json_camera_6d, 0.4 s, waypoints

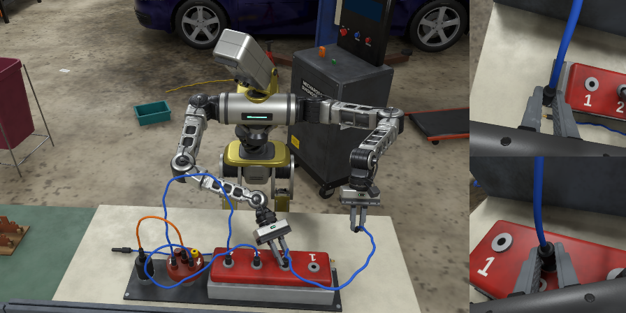R 157 327 1321, 39 88 -28, -89 28 -36, 19. L 370 212 1270, -2 98 19, -100 -4 7, 14. Base. Camera 1185, -2 -81 -58
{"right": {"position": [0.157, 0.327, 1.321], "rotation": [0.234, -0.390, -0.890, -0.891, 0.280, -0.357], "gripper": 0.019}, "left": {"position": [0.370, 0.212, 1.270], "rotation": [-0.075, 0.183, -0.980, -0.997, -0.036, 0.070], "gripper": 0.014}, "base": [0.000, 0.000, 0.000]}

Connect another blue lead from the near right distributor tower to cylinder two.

{"right": {"position": [0.117, 0.277, 1.340], "rotation": [0.271, -0.371, -0.888, -0.885, 0.268, -0.382], "gripper": 0.032}, "left": {"position": [0.350, 0.207, 1.276], "rotation": [-0.075, 0.180, -0.981, -0.997, -0.034, 0.070], "gripper": 0.000}, "base": [0.000, 0.000, 0.000]}
